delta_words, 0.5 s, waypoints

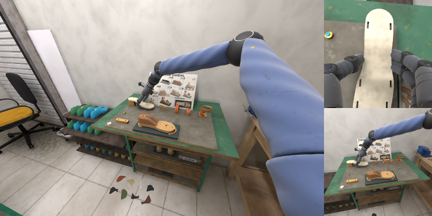R -186 414 825, -53 83 16, 28 -1 96, 54, tips 0 -40 176, 15 34 178, -15 39 178. Base. Head -9 30. Camera 473, 0 50 87, 100 0 0

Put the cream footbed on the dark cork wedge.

R up 19 near 1 tipaway 0 close 14t500522495i500482496m500483497 B500500500 E501501
